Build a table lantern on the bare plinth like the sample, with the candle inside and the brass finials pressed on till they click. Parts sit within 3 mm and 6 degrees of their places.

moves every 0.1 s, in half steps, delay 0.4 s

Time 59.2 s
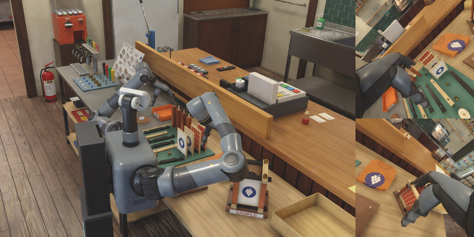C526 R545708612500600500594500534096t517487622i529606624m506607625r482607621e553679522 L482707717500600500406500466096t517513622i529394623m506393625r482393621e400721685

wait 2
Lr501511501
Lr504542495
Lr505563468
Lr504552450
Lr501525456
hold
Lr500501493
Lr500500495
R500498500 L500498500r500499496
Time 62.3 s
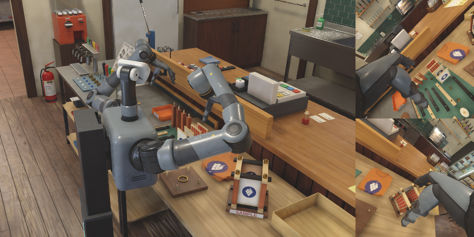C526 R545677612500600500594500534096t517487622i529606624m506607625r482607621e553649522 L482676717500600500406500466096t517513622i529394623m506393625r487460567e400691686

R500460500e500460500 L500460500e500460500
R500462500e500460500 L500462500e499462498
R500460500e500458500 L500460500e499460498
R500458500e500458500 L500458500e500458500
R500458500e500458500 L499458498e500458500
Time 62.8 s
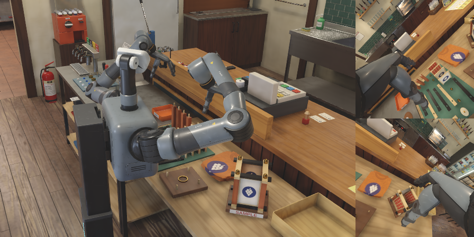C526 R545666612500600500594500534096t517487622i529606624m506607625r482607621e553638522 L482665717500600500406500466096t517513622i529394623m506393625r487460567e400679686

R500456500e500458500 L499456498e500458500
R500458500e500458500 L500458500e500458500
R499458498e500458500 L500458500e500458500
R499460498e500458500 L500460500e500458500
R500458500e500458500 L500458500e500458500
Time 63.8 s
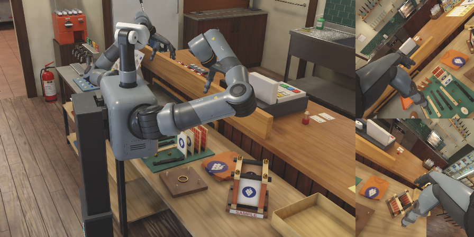C526 R545643612500600500594500534096t517487622i529606624m506607625r482607621e553615522 L482642717500600500406500466096t517513622i529394623m506393625r487460567e400657686

R500486500e501482497 L500486500
hold
hold
hold
hold
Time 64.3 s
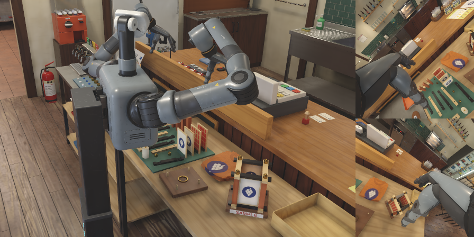C526 R545634612500600500594500534096t517487622i529606624m506607625r482607621e553605522 L482633716500600500406500466096t517513622i529394623m506393625r487460567e400647685

hold
hold
B500500497
B499500492
B498500485
B498500478
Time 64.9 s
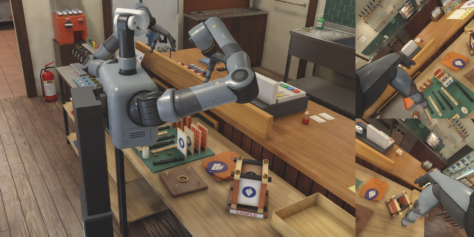C526 R545633612500600500594500534096t517487622i529606624m506607625r482607621e553604522 L482632717500600500406500466096t517513622i529394623m506393625r487460567e399646685

R500498496 L501498497 B497500473
L503498496 B496500468
B496500463
R499500498 B496500457
B495500453
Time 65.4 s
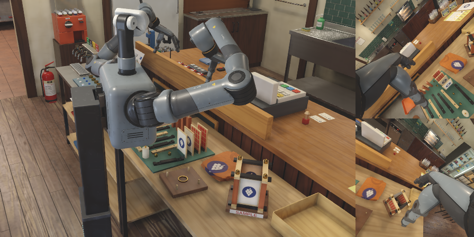C526 R547633607500600500596500530096t517487622i529606624m506607625r482607621e551604518 L488632715501600500405500470096t517513622i529394623m506393625r487460567e403646687

L502500499 B494500448
B494500444
B494500439
B493500435
L501498497 B492501431
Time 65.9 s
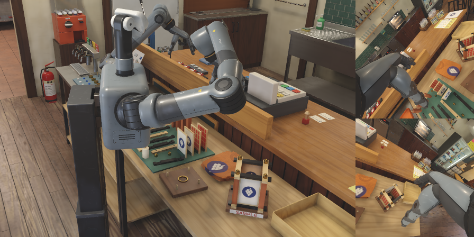C526 R549633592500600500599500516096t517487622i529606624m506607625r482607621e540604502 L506632706500600500401500484096t517513622i529394623m506393625r487460567e419646691

R499500498 B492501427
B492501424
B491501422
R499498498 B491501420
B491501418
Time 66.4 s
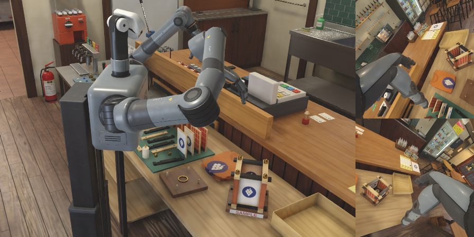C526 R547633563500600500600500490096t517487622i529606624m506607625r482607621e518604481 L536632685500600500400500510096t517513622i529394623m506393625r487460567e444646693

B491501416
B491501415
B491501414
B491501415
B491501415
